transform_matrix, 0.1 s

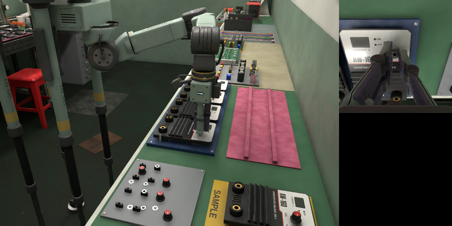R 635 -225 866, 0 0 -100, -2 -100 0, 9. Base. Camera 735 -927 1264, -24 86 -45, 96 26 0
matrix: 1.000 -0.015 0.003 0.635 -0.015 -1.000 0.000 -0.225 0.003 0.000 -1.000 0.866; gripper: 0.009
base: 0.000 0.000 0.000

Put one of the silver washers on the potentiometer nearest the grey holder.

matrix: 1.000 -0.016 0.003 0.635 -0.016 -1.000 -0.001 -0.225 0.003 0.001 -1.000 0.861; gripper: 0.000
